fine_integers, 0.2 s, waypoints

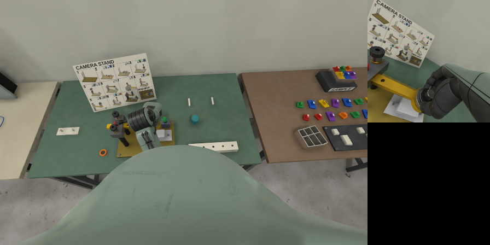R 521 127 216, 1 2 -100, 98 -18 1, 33, tips 19 28 149, 31 80 150, 8 81 150, -13 52 68. Base. Camera 96 -4 942, 49 -3 -87, -6 -100 0
52077,12678,21577,-24047,-20109,-327,3344,1920,2811,14852,3063,8034,15003,767,8097,14956,-1340,5215,6776,0,0,0

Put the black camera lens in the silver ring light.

52077,12678,21377,-24043,-20112,-328,1937,2045,4474,14530,2908,6950,14716,758,7410,14736,-1339,5223,6777,-4,0,-7
